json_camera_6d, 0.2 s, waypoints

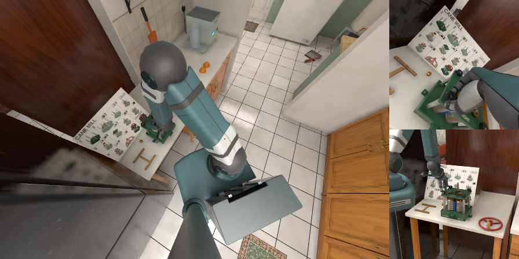R -244 8 823, 2 37 93, -87 -46 20, 11, tips 15 29 125, 16 65 125, 7 45 69. Base. Camera 929, 0 -44 -90
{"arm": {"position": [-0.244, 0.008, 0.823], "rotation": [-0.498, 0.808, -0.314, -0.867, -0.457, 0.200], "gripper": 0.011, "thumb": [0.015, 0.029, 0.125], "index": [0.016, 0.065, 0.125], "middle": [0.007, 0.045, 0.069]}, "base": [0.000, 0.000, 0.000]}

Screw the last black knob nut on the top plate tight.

{"arm": {"position": [-0.244, 0.007, 0.823], "rotation": [-0.499, 0.808, -0.314, -0.866, -0.458, 0.199], "gripper": 0.015, "thumb": [0.017, 0.025, 0.125], "index": [0.014, 0.069, 0.125], "middle": [0.007, 0.045, 0.069]}, "base": [0.000, 0.000, 0.000]}
